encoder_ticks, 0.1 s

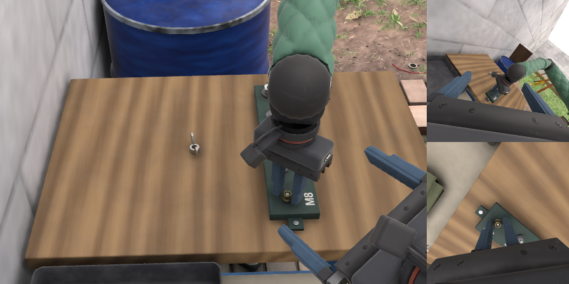R joints 108 49 -113 118 95 -77 -155, 677 -201 887, 0 0 -100, 66 -76 0, 23. L joints 48 29 -24 119 -94 64 12, 726 32 1135, 26 -94 -23, -86 -33 40, 110. Torso joints 559. Camera 931 389 1575, -16 -72 -68, -97 24 -1
3274,2608,768,3394,3134,1174,288,23,2600,2377,1774,3398,978,2780,2179,110,559

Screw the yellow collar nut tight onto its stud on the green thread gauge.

3273,2610,770,3395,3134,1173,263,23,2600,2377,1774,3398,978,2780,2179,110,559
